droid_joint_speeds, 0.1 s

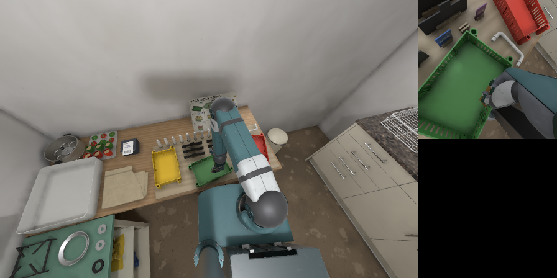R joints -16 74 116 -9 95, 361 118 92, -13 59 -80, 13 -79 -60, 0, tips 20 54 116, 21 42 62, 5 42 113. Torso joints 963. Base. Head -4 58. Camera 9 169 1080, 53 -3 -84, -6 -100 0

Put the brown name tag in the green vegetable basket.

[-0.02, 0.00, 0.29, -0.33, -0.18, 1.00, 0.000, 0.000, 0.000, 0.000, 0.000, 0.000, 0.000, 0.000, 0.000, 0.000, 0.000, 0.000, 0.00, 0.00, 0.00]
